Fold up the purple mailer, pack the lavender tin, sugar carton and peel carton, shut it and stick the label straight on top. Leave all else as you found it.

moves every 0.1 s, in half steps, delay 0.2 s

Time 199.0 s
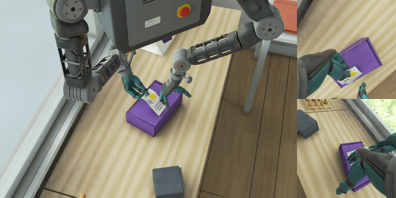C551 R525824501541591500410541483091t515494624i521599626m504599625r487600622e603723511 L491828516577541452535409478000t515459624i521448625m504450626r487453621e437743456

hold
R489512500 L498514499
R476524500 L497528501503500503500
R466532502 L497528501508500512500
R469530501 L499520502513500519500
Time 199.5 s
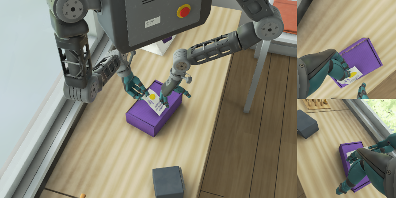C551 R524825501541591500410541483091t515494624i521599626m504599625r487600622e601725510 L491830516578541452535409479000t515459624i521448625m504450626r487453621e438743457

R480518500 L502510501511500516500
R492506499
hold
hold
hold
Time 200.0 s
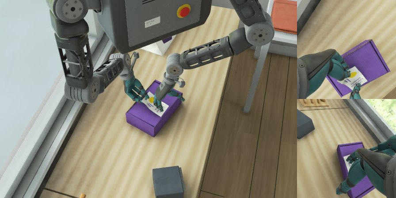C551 R518830501541591500410541483091t515494624i521599626m504599625r487600622e596728510 L490834516573551455544414473000t515459624i521448625m504450626r487453621e438743455

R497508503 L493500501
R496516505 L488500503
R494520504
R497520501500502500500 L497500503
R497520501
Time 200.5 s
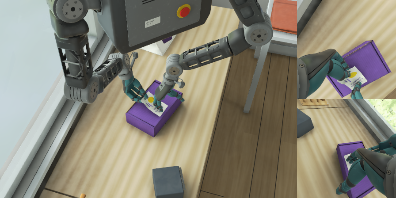C551 R517832502541591501410541483091t515494624i521599626m504599625r487600622e594729510 L489834517573551455544414473000t515459624i521448625m504450626r487453621e438743456

R496520505 Lt500489496i499506497
R492514507 L497502501501500503500
R491512511i500502499m500504500 L499504502504498506500
R489510515i500505498 L500504500505498509500
R486510518i499507498m500507500 L500502500504500506500
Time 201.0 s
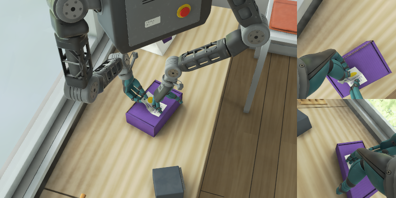C551 R516835502540592500410539483086t515494624i522594627m504595625r487600622e592731510 L489834517572553456545415472000t515460624i521449625m504449626r487453621e438743455

R486510518i498509498m500508500 L502504501504500506500
R486510518i498509498m500509500r500501500 L502504501504500506500t501491497i500503499m500504498
R489510515i498510497m499510500 L503502499502500505500t500497499i500501499m500501499
Ri498511497m499511500r499505499 Lt500501500i500499500m500499500r500499500
Rr498506499 Lt500503500i500497500m500497500r500496500
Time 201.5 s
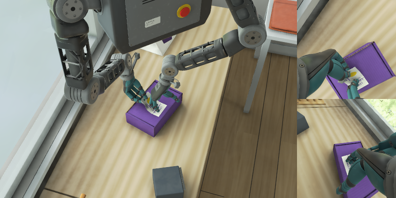C551 R512835505540592499410539483087t515494624i521597625m505595625r489596622e590732511 L489835517569559457550419469000t515460624i521448625m504448626r487453621e439743454

Ri499509498m498512500r498506499 L497500501t500505500i500495500m500495500r500494500
Ri499509498m498512500r498506499 Lt500508500i500491500m500489500r500485501
Rm498513500 Lt500505500i500491500m501489499r500489500
Rm498514499r499504500
Rm497514499r500503500 L495498502i500498501r500498500
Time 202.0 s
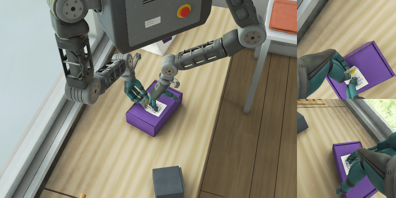C551 R512835505540592500409539483090t515494624i520600625m505596625r487601621e590732511 L489835517569559457550419469015t515468624i521438625m504438626r487440622e439743454

Rm497514499 L483496508m500501500
Ri500505499m498514499 L473494516m499503500
Rm498514499 L462490522i500502500m499504500
Ri501498500r501500500 L458488525
Ri501494501r501498500 L457486527i500503499m500505498
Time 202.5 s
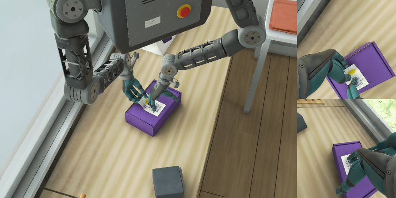C551 R511835506539592500409538484096t515494624i520607624m502602624r487603621e590732511 L486835518569558457550419470019t515468624i521435626m504434627r487438622e437743455

Ri501494501m501505501r501497500 L456486529m501506497
R512514497500498491500i500496501m502501502 L467488525i499503499
Rm505495503 Li499503499m501507496
Rm506491504 Lm500508495
Rm506489504 Lm500508495
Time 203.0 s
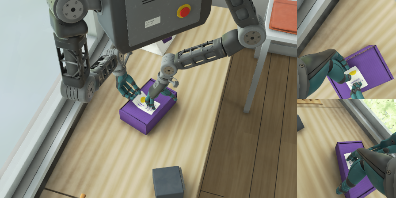C551 R510834506537593501408536485096t515494624i521599625m499613623r488601621e590732511 L480833522569558457550419470017t515468624i520438625m504435627r487438622e434743457

Rm505487504 Li501500500m500499500
R514516493499500488500m505486504 L500500500500504500500t500504500i501496500m500493502r500496500
R504514495499502488500m505486503 L491500511500510500500
R491512500499506488500m503489502 L479500521500514500500
R487508501498506490500m502491502 L478500525500516500500
